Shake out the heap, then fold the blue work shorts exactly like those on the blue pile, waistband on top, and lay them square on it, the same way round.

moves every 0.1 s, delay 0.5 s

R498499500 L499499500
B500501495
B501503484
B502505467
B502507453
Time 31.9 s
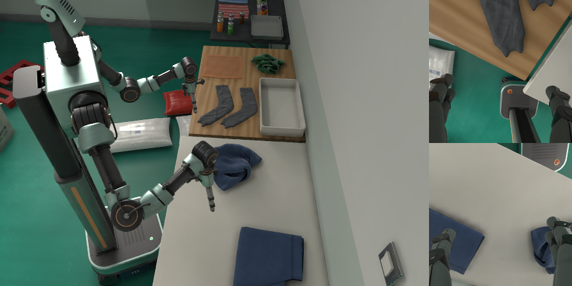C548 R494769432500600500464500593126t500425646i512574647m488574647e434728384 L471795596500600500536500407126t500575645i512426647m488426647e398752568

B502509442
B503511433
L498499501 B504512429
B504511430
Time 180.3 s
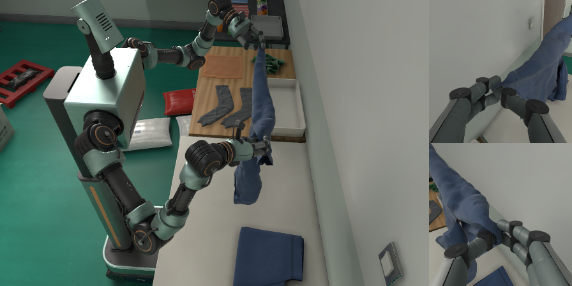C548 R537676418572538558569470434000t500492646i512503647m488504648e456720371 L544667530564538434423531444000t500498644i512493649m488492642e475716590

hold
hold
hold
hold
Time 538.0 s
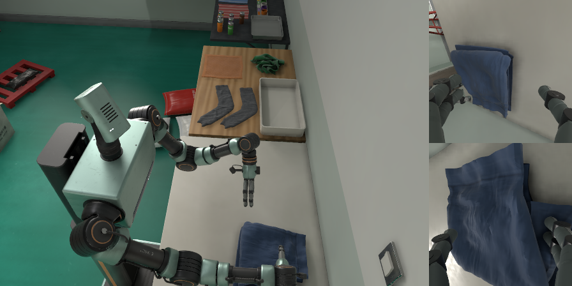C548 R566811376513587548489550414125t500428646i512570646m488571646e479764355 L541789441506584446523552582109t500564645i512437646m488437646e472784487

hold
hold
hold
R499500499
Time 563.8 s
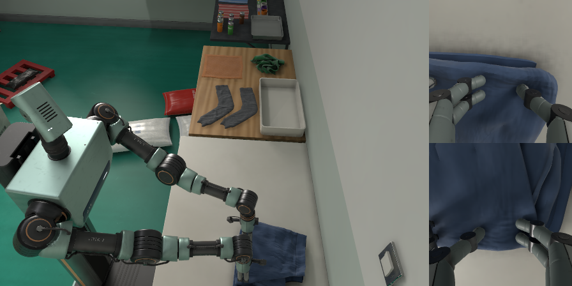C548 R534821377513599507485509402044t500469646i512530647m488530647e447750367 L539821411510599490517509598044t500532646i512471647m488470646e460751446

R496499497
Rm500500499 L497499498
Ri500501500
L498499500t500499500i500498500
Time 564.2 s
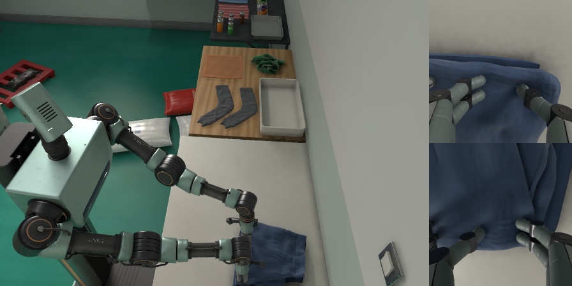C548 R533821376513599507485509402044t500469645i512530647m488531647e446752367 L539821410511599490517508598044t500532646i512471647m488470646e459751446

hold
R499498500t500496501i500506500m500505501 L498498501t500504500i500493500m500495500
R498493500t500485501i500516500m500513501 L498493500t500514500i500483500m500487500
R498487500t500474500i500528499m500521501 L498487500t500526499i500472499m500479500
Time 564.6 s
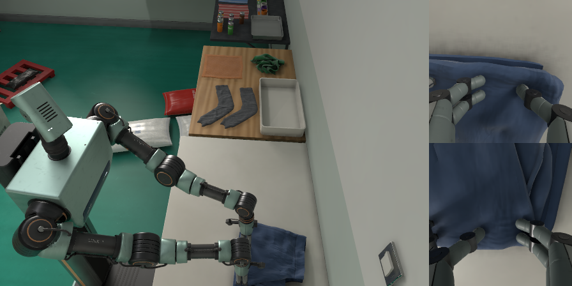C548 R532821375513599507485509402044t500469645i512530647m488531647e445754367 L538821408510599490517509598044t500531645i512470647m488470646e459751445

R498485500t500470498i500537496m500530499 L498484501t500535497i500465497m500474500
R498484500t500465496i500538495m500532498 L498483501t500530498i500475499m500472500
R498483501t500468494i500520499m500522499 L498483501t500523500i500485501m500476500
R498483502t500482498i500507502m500512500 L498482500t500510502i500493502m500484500
R498483504i500499503m500506501 L498483498t500502502i500489500m500487499
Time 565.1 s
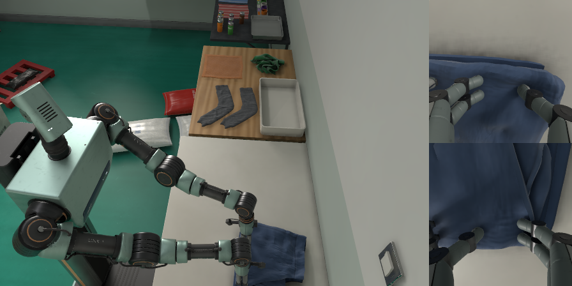C548 R532820374513599507485509402052t500465646i512534647m488534647e445754367 L538820408511599489517509598052t500535645i512465647m488466646e459752445

R498482505t500490496m500503500 L498483497t500500501i500486497m500485496
R498481504501499498500t500490496m500501500 L498483498498501500500i500485496m500483495
R498481503503499496500 L497483500496501500500i500486495m500483494
R499482501504499495500t500489496 L495483505495501500500i500487495m500484493
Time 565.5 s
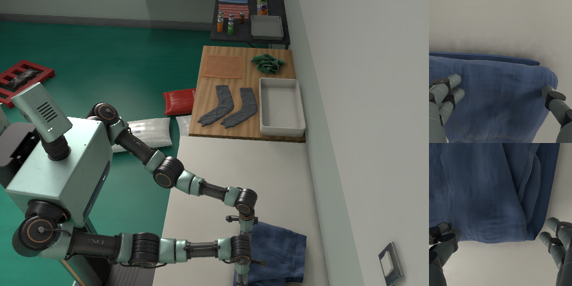C548 R532814373513599506485508402123t500432645i512575644m488568646e445755367 L538814409510599490517508598118t500572644i512436647m488438648e458753445

R500481499504499494500 L495483509495501500500t500499500i500489495m500485493
R502480495504499493500 L494484514495501501500i500492495m500486493
R503479491504499493500 L493486518495502501500i500493495m500489493
R505479488503500493500 L492488522495503501500i500501499
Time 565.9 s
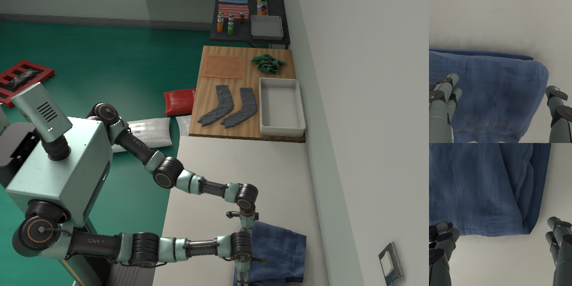C548 R532806373514599506485508402126t500431647i512574646m488574647e444755368 L538807410511599489518509598126t500576646i512430649m488433650e457753445

R506478486503502493500t500503501 L491489524495503501500i500502500m500500499
R503480488504502494500t500505503 L495488524495503500500i500502500m500507503
R502481490504500493500t500505502 L497489522494502500500i500500499m500509505
R502482490504499493500t500504502 L498490521494502500500i500497498m500509505
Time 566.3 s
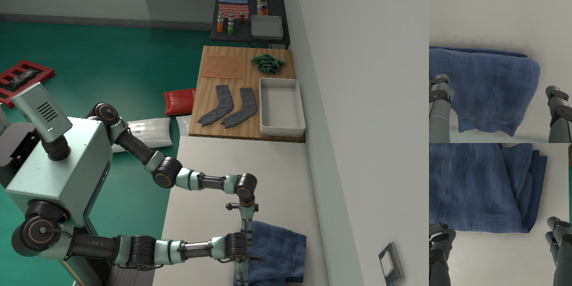C548 R532799372521597513488515402126t500423645i512574647m488574647e441760367 L538800414511598483517515597126t500575646i512419645m488422646e456757448

R503482491504499494500 L498491520493502500500i500496497
R503483491503498494500 L498492519493502500500i500495497
R503484492503498494500 L498493518493501500500i500495497
R503485492503498494500 L498493518493501500500i500495497
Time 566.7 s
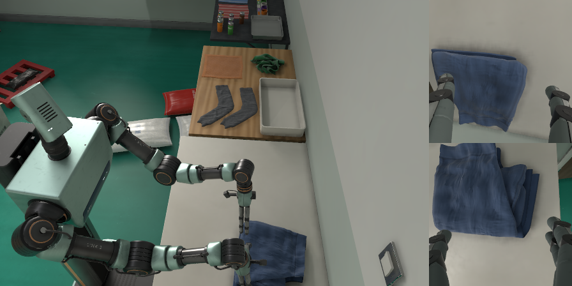C548 R534791367530594517491521403126t500421643i512574647m488574647e441761362 L536795423510596475519523596126t500575646i512425648m488417642e455762455

R504484491503498494500 L498493518494501500500i500495497
R504486492503498494500 L498494517494501500500i500495497
R504487492503499494500 L499495516494501499500i500495497
R504488493502499495500 L499496515495501499500i500495497
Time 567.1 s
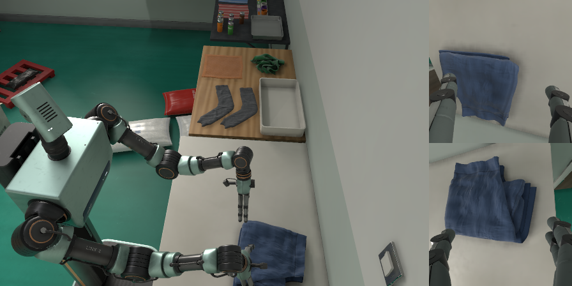C548 R536783363539589523495527404126t500425645i512574647m488574647e440762358 L535792431510593465521532592126t500575646i512428649m488425646e456765464

R504488493502499495500 L499496514495501500500i500495497
R503489494502498495500 L499496513495501500500i500495497
R503489493502498495500 L498497514495501500500i500495497
R504489493502499496500 L498498514495501500500i500495497
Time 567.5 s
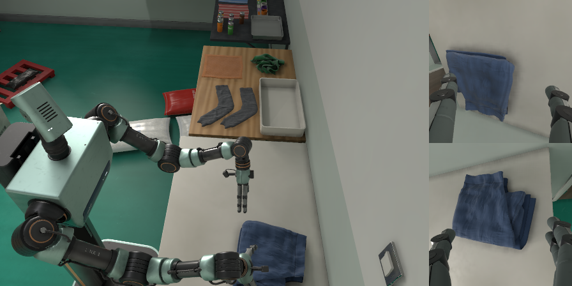C548 R538777360545584528501531405126t500425645i512574647m488574647e440762353 L535789439509590457523541588126t500575646i512428649m488426647e456766474

R504490494502499496500 L499498513496500500500i500495496
L499498507497500500500
R499498498501500499500
Li500500499
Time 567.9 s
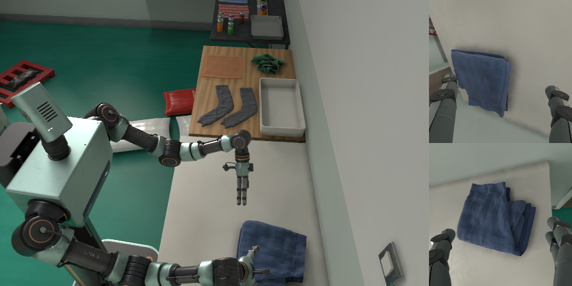C548 R541773357551580532505534406126t500425645i512574647m488574647e440761349 L535788444509586450524547585126t500575646i512428649m488426647e455766481

hold
L499498500
hold
R499499501
